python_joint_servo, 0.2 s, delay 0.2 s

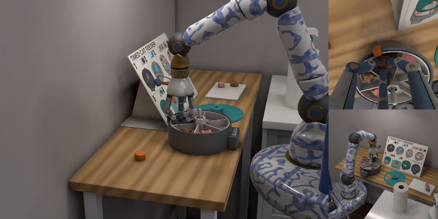R joints -20 17 8 105 -3 59 142, 440 188 78, 0 -1 -100, -38 -92 1, 20, tips 0 -18 146, 16 9 146, -16 9 146. Torso joints 512. Base. Camera -460 1245 641, 63 -69 -36, -74 -67 -2
arm.servo_j([-0.344, 0.294, 0.141, 1.833, -0.055, 1.026, 2.470])
arm.gripper.move(0.020)
arm.move_thumb(0.000, -0.018, 0.146)
arm.move_index(0.016, 0.009, 0.146)
arm.move_middle(-0.016, 0.009, 0.146)
torso.move(0.512)
base.move(0.000, 0.000, 0.000)

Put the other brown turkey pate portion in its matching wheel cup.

arm.servo_j([-0.343, 0.284, 0.140, 1.820, -0.052, 1.050, 2.466])
arm.gripper.move(0.031)
arm.move_thumb(0.000, -0.025, 0.147)
arm.move_index(0.022, 0.012, 0.147)
arm.move_middle(-0.021, 0.012, 0.146)
